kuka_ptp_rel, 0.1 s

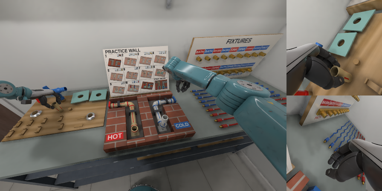R joints 89 15 -84 52 45 -102 107, 646 -252 97, -1 -3 -100, 28 -96 2, 11, tips 16 34 124, 24 60 125, 7 60 125. L joints 74 75 -74 74 96 -46 -17, 541 530 76, 0 0 -100, -98 18 0, 23, tips 15 -25 125, 24 -63 125, 6 -63 125. Torso joints 297. Base. Head 0 43. Camera 155 0 508, 73 0 -68, 0 -100 0

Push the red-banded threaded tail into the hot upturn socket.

R: GRIP(11.4)
L: GRIP(6.3)
L: SET_thumb({thumb_x 1.1, thumb_y -4.8, thumb_z -2.5})
L: SET_index({index_x 0.0, index_y 2.3, index_z -0.8})
L: SET_middle({middle_x 0.0, middle_y 1.6, middle_z -1.5})
